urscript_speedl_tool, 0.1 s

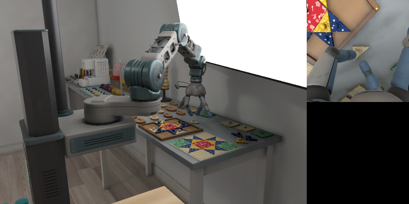R 201 408 1371, -5 100 -3, 88 6 47, 17, tips 0 -18 157, 124 0 138, 0 18 157, -124 0 138. Base. Camera 465, -1 24 97, 100 3 0

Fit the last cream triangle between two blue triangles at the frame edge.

speedl(in_tool([0.000, 0.000, 0.000, 0.00, 0.00, 0.00]), a=5)
rq_move(228)
set_thumb([0.000, 0.000, 0.000])
set_index([0.000, 0.000, 0.000])
set_middle([0.000, 0.000, 0.000])
set_ring([0.000, 0.000, 0.000])
set_base([0.000, 0.000, 0.00])
